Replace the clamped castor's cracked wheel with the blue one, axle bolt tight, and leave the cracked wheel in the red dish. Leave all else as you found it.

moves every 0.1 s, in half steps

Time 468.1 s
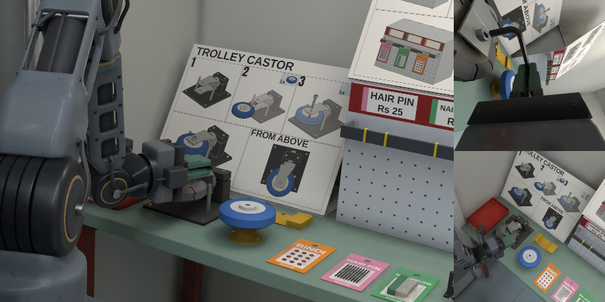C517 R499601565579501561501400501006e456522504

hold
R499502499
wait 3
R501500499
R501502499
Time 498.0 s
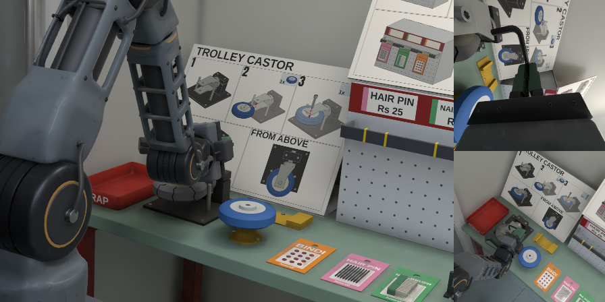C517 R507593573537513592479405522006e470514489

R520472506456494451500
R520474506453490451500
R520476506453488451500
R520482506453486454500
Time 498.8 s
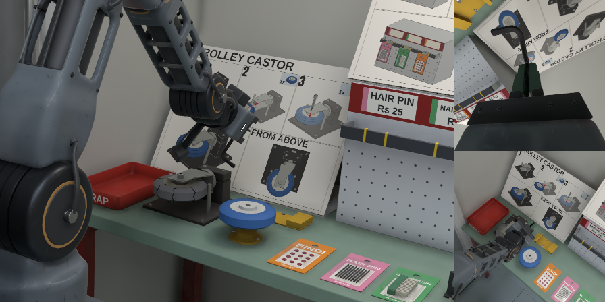C517 R515586576539546580422470555006e466508479

R518504505449472463500
R520508503449470466500
R520514503450466468500
R518520505448464472500
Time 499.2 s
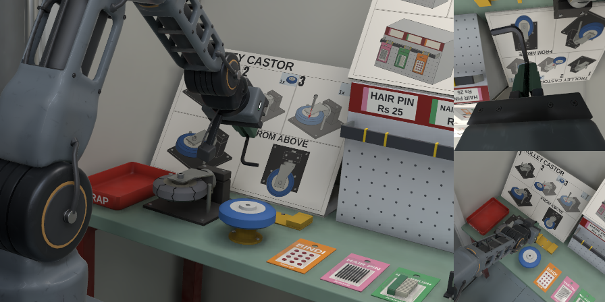C517 R519587577537564568409511539006e467509481

R518524505450462476500
R517528503450458479500
R518532502451456480500
R517536503452454485500
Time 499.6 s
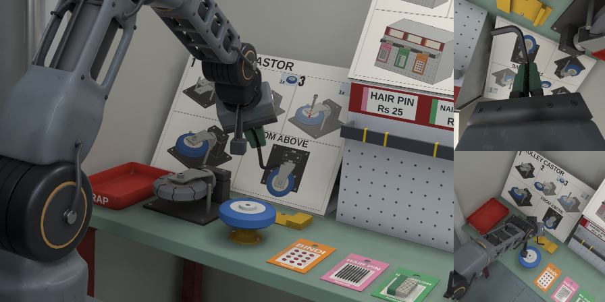C517 R523593578530580551406534502006e471513487

R516540502452452487500
R514544503454450492500
R516546502456450495500
R516548502458448499500
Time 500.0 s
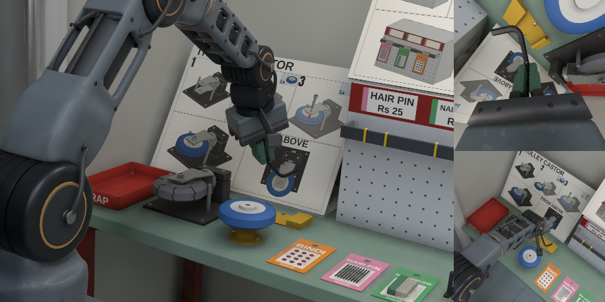C517 R526602578521593531415533458006e477521495

R516550502459446500500
R516552502462446503500
R516554502466450505500
R511554500477462505500
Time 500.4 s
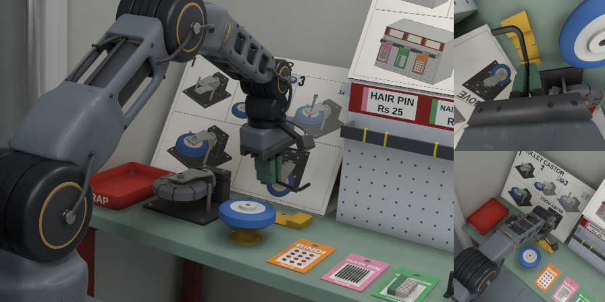C517 R529613579510599510438514423006e484534505

R507552502487476504500
R503536500493488501500
R500520500
R500508500
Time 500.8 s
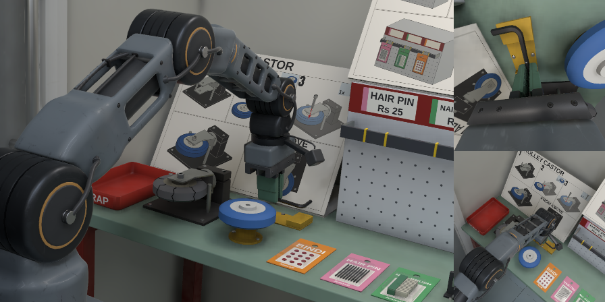C517 R530621579508600504448508415006e486541508

hold
hold
hold
hold
R500502500
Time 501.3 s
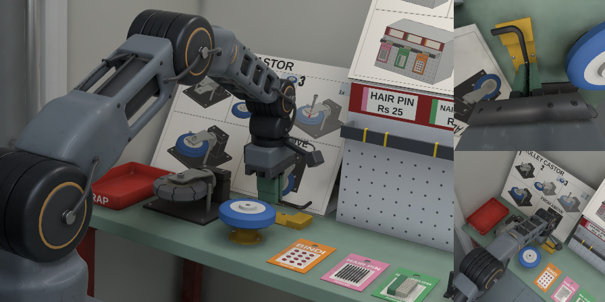C517 R530621579508600505448508415006e486541508

R500508500497500500500
R500518500493500501500
R500526500493500501500
R500526500493500501500
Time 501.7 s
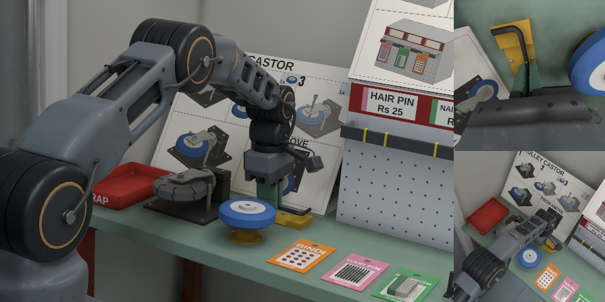C517 R530625579507600500448504415006e486544510

R499520499
R500512500
R500506500499500499515
R500502500
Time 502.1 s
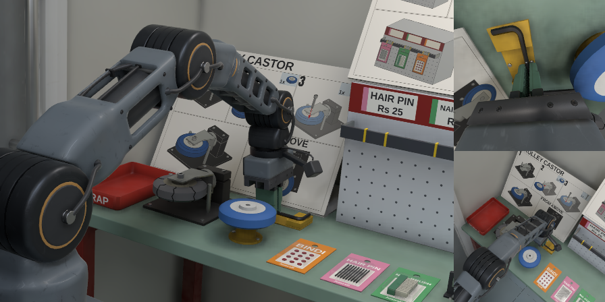C517 R530627579508600498447503415006e487546511

hold
hold
hold
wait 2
R500494500
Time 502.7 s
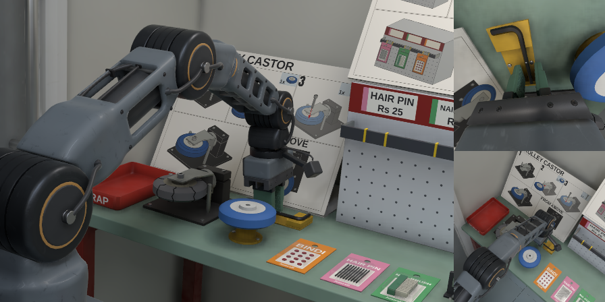C517 R530628579508600499448503415021e487546511

R500486500
R500466500
R500448500500502500500
R499432499501506501500
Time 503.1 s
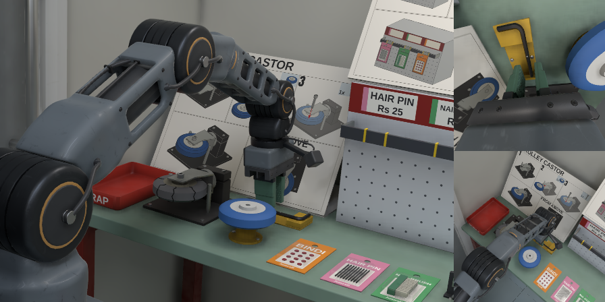C517 R530621579508600499447503415021e486544510

R494428500501514501507
R486442500503540500500
R477464499504564502500
R470482501506584503500
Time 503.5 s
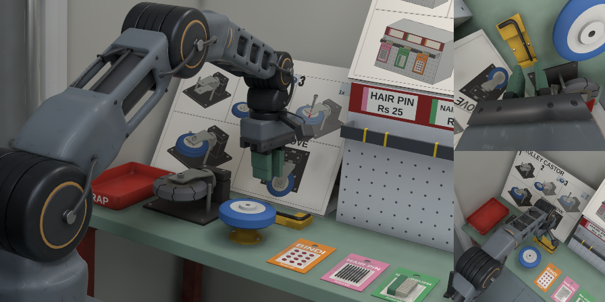C517 R528610579507600499431504427021e484538508

R466492499507594502500
R465496501507600502500
R465496501507602502500
R465496501506600503500
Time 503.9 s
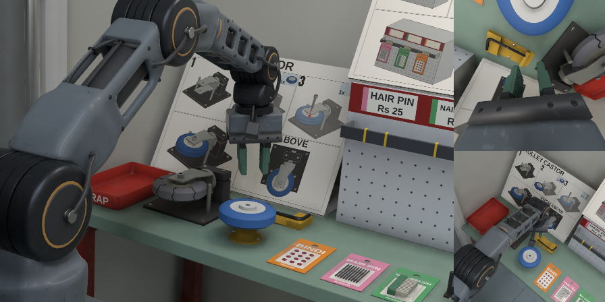C517 R521608579506600499401506487028e480534507

R465496501506600503500
R466494499504602502500
R465494501504602502500
R465494501504600502500
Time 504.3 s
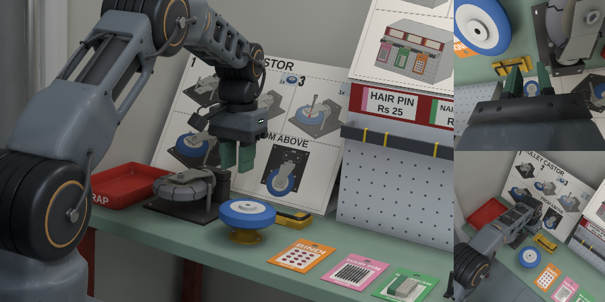C517 R513607579504600499423504564028e477531506

R466496499506600503500
R466496499506602503500
R463496499504602502500
R465496501503600503500
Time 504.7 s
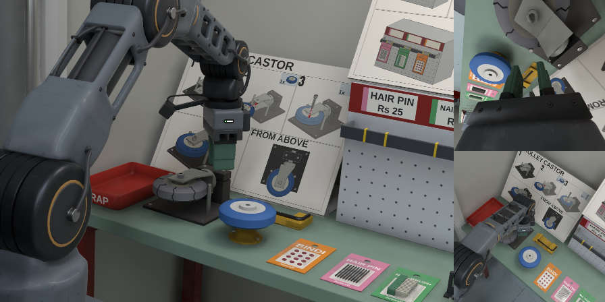C517 R505606578503600500486501599028e473528505

R465494501503600503500
R466494499503602503500
R466494499503602503500
R465496501503600503500
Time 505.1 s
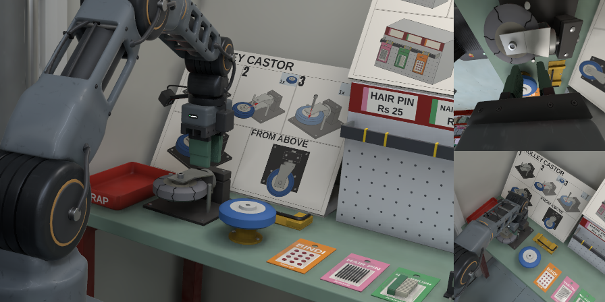C517 R498605578502600500556499583028e470525504

R465496501501600501500
R466496499500600503500
R467496501501596501500
R473504501501580501500
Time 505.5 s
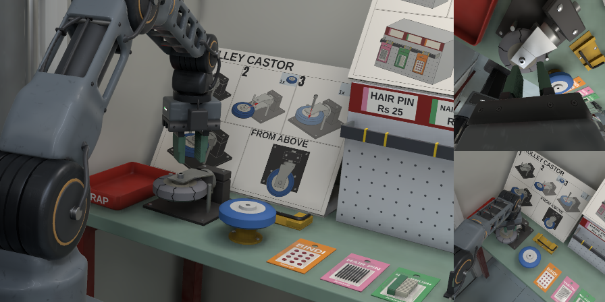C517 R491604578501600500597499526028e467524503

R480512499501558501500
R489514500500532503500
R496512498500514500500
R500508500500504500500
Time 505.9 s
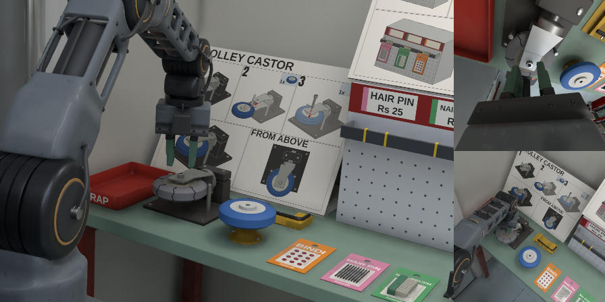C517 R488607578500600500600500498028e466524503

R500502500
hold
hold
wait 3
R500506500500500500492
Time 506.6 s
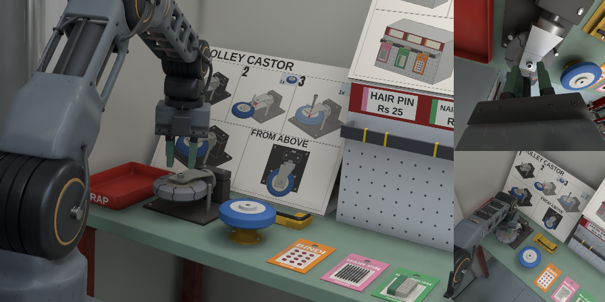C517 R488607578500600500600500498028e466524503

R500512500
R500522500
R501526501
R501520501
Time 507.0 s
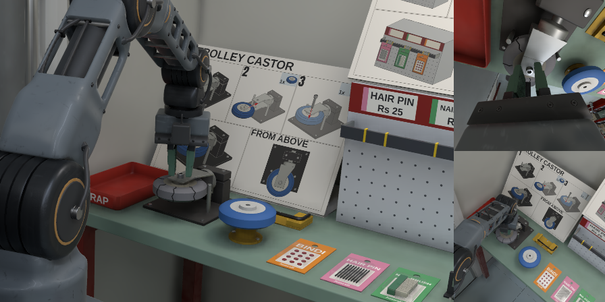C517 R488611578500600500600500498020e467525505

R501510499
hold
R500502500
hold
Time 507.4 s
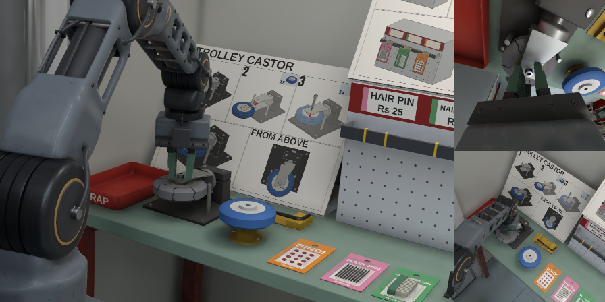C517 R488612578500600500600500498020e467526505

R500500500500500500480
hold
hold
hold
hold
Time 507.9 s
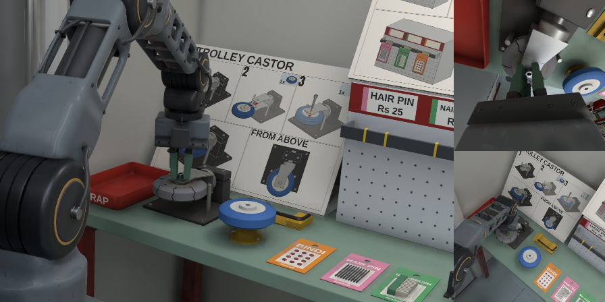C517 R488612578500600500600500498012e467526505

hold
hold
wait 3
R500500500500454500500
R500500500500408500500
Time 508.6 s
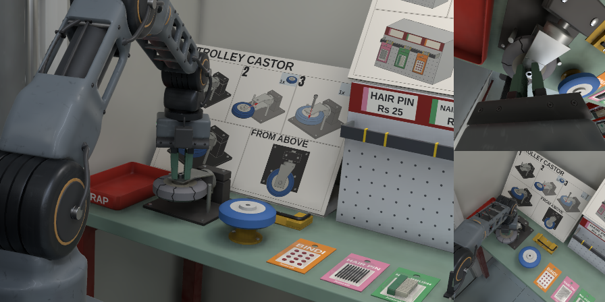C517 R488612578500600500598500519012e467526505

R500498500499388499500
R500498500500386497500
R500498500501386499500
R500498500500386500500
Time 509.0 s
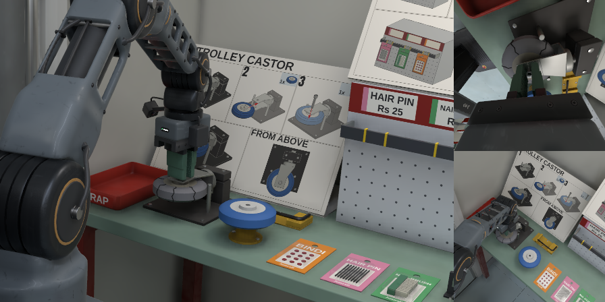C517 R488612578500600500553500585012e467525505

R500498500499388499500
R500498500499386499500
R500498500500386500500
R500498500500386500500
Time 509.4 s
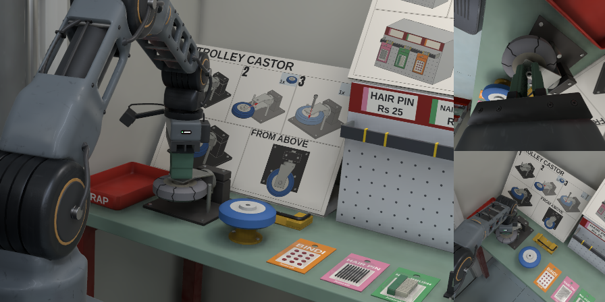C517 R488612578500600500474500597012e467526505

R500498500500388500500
R500496500499386499500
R500496500500386497500
R500496500501386499500
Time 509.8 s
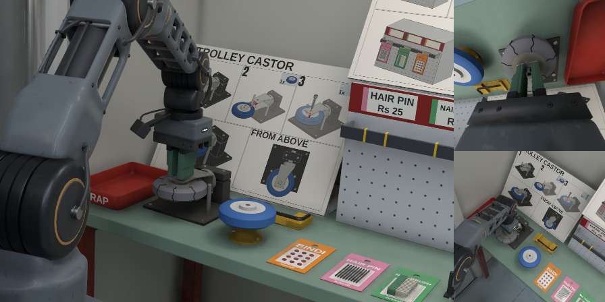C517 R488612578500600500411500546012e467526505

R501496499500386500500
R501496499499388499500
R501496499500388497500
R501496499501386499500
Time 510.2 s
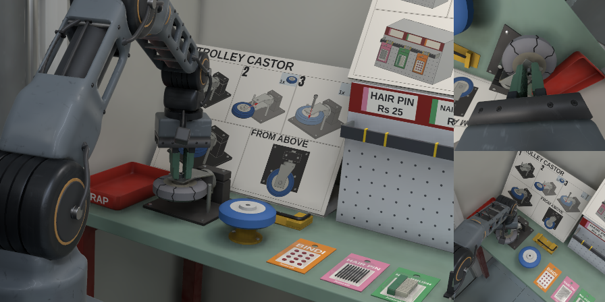C517 R488612578500600500406500467012e467525505

R501496499500386500500
R501496499499386499500
R501496499500386497500
R501494499500386497500
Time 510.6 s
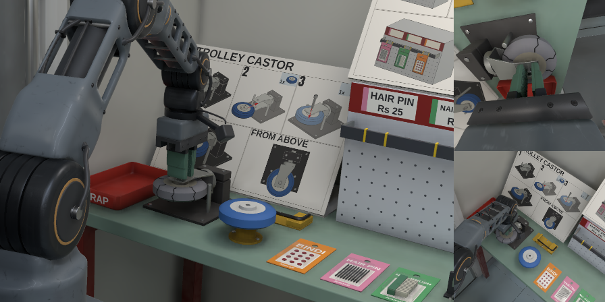C517 R488612578500600500460500408012e467526505

R501494499500386497500
R501494499500386497500
R501494499500386500500
R501494499500388500500
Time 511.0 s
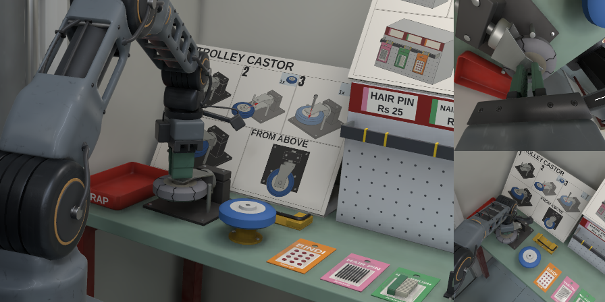C517 R488612578499600500540500409012e467525505

R501494499501388499500
R501494499500394497500
R500494500500432497500
R500494500500472500500
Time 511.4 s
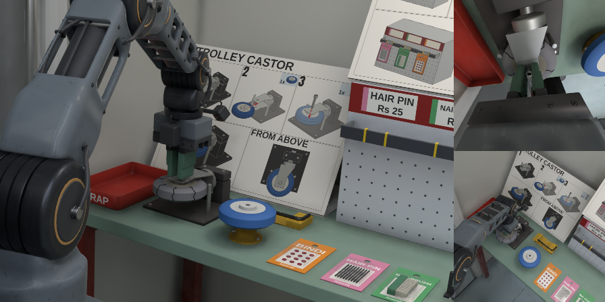C517 R488612578500600500585500448012e467525505

hold
hold
R500500500
hold
hold
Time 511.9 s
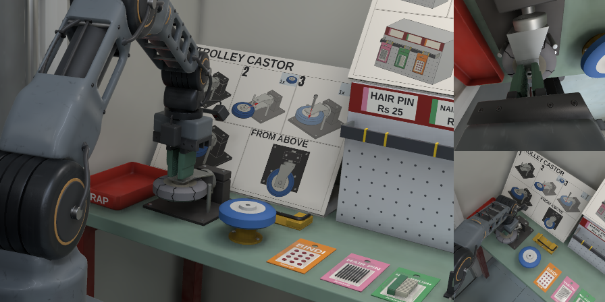C517 R488612578500600500586500448012e467525505

hold
R500500500500500500510
R500500500500500500508
hold
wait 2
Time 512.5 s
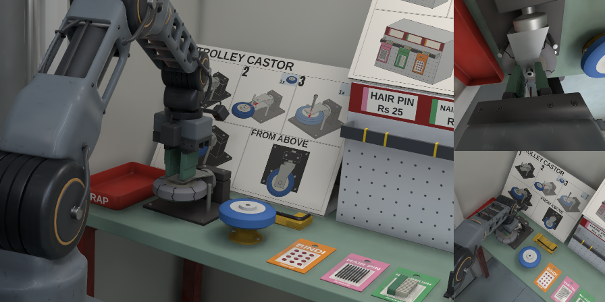C517 R488612578500600500586500448020e467525505

hold
R500500500500502500500
R500498500500536500500
R501496499500582500500
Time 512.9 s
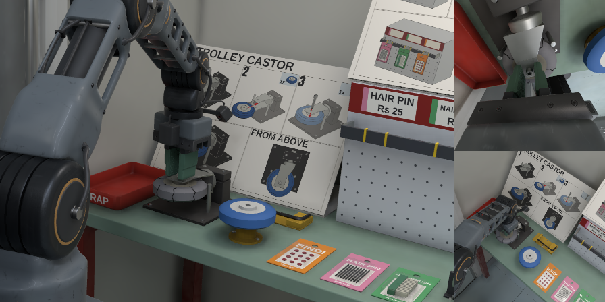C517 R488612578500600500575500434020e467525505

R501496499500608500500
R500498500501614501500
R500500500501614501500
R500500500499612501500
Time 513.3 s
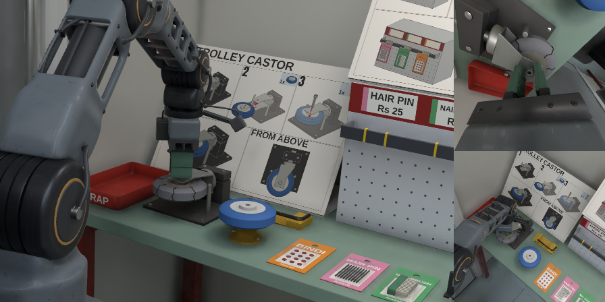C517 R488611578500600500503500400020e467525504

R500500500499612501500
R500500500500614500500
R500500500501614501500
R500500500501614501500
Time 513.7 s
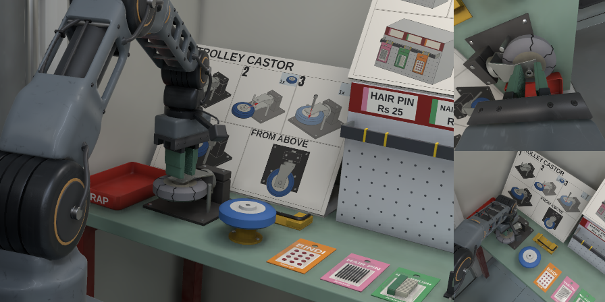C517 R488611578500600500429500430020e467525505

R500500500500614500500
R500500500500614500500
R500500500501614501500
R500502500500614503500
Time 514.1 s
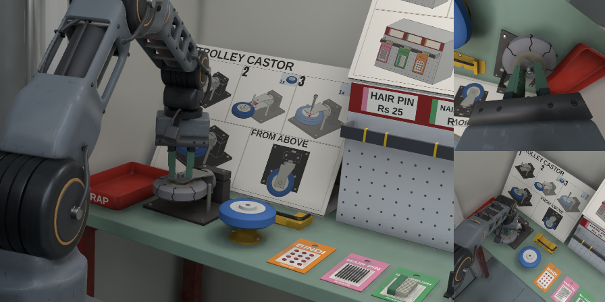C517 R488611578500600500400500504020e467525505

R500500500500614503500
R500500500500612500500
R501500499500612500500
R500500500501614501500
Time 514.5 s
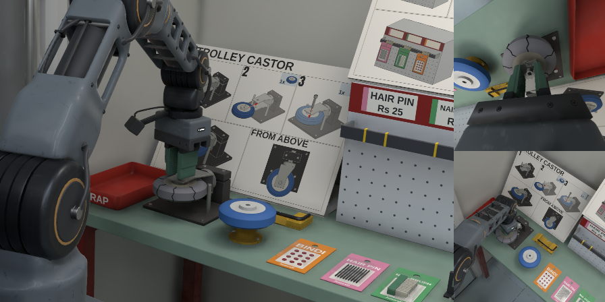C517 R488612578500600500428500569020e467525505

R500500500501614501500
R500500500501614501500
R500500500499612501500
R500500500499614501500
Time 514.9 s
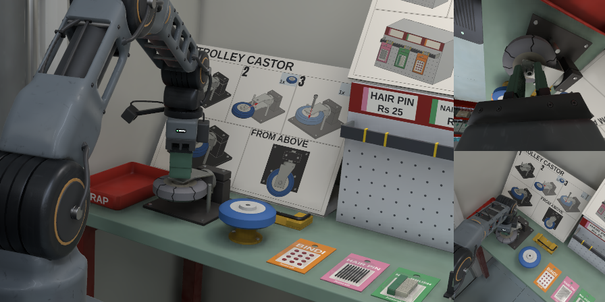C517 R488612578500600500511500599020e467525505

R500502500500614500500
R500500500501614501500
R500500500501614501500
R500500500500614500500
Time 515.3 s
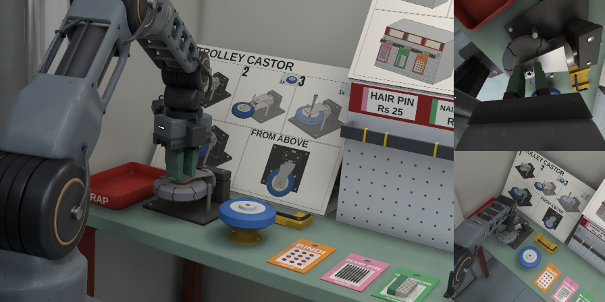C517 R488612578500600500581500559020e467525505

R500500500500612500500
R500500500501610501500
R501500499501576501500
R500500500500532500500
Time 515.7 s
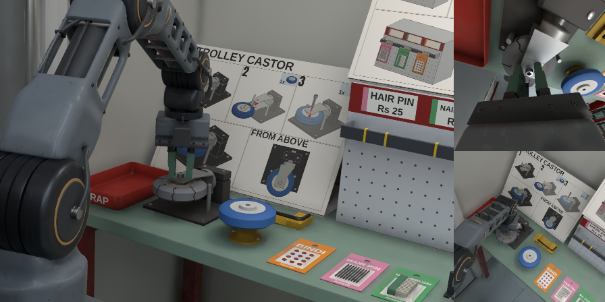C517 R488612578500600500600500499020e467525505

hold
R500500500500500500480
hold
hold
